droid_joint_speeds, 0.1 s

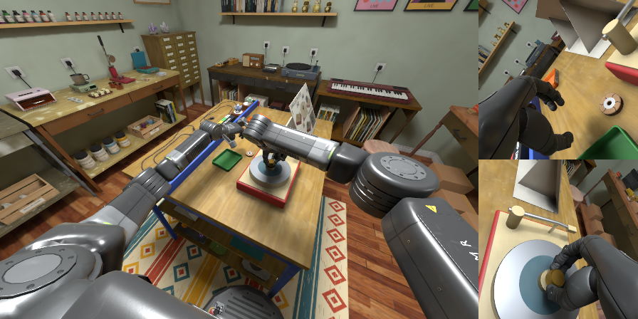R joints 88 -7 -93 62 53 -95 103, 544 72 132, 0 1 -100, 83 -56 0, 21, tips 16 29 124, 23 64 125, 6 66 125, -10 41 57, -21 41 52. L joints 53 31 -37 63 49 -40 -15, 695 275 86, 41 3 -91, -84 41 -36, 43, tips 15 -18 124, 24 -76 126, 6 -76 125, -10 -40 66, -21 -40 59. Torso joints 328. Base. Camera 60 32 577, 69 25 -68, 34 -94 0

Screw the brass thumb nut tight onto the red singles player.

[-0.01, -0.08, 0.00, -0.13, -0.01, -0.12, 0.09, 0.94, 0.000, 0.000, 0.000, 0.000, 0.000, 0.000, 0.000, 0.000, 0.000, 0.000, 0.000, 0.000, 0.000, 0.000, 0.000, 0.00, 0.00, 0.00, 0.01, -0.01, -0.01, 0.01, 0.56, 0.000, 0.000, 0.000, 0.000, 0.000, 0.000, 0.000, 0.000, 0.000, 0.000, 0.000, 0.000, 0.000, 0.000, 0.000, 0.000, 0.000, 0.000, 0.00]
